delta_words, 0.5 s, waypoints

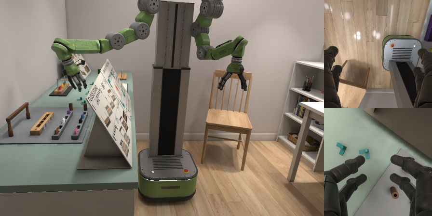R -461 380 1381, 27 93 27, 70 1 -72, 41, tips 18 -29 147, 18 29 146, -18 29 147, -18 -29 147. L 439 334 1394, 0 100 0, -99 0 -13, 126, tips 18 74 147, 18 -74 147, -18 -74 147, -18 74 147. Base. Camera 502, 2 33 94, 100 -6 0

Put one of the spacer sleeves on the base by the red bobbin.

R right 63 down 39 near 68 tipaway 1 cw 16 tipright 3 open 1t500501500i500500500m500500500r500501500 L right 0 tipaway 0 B500500500
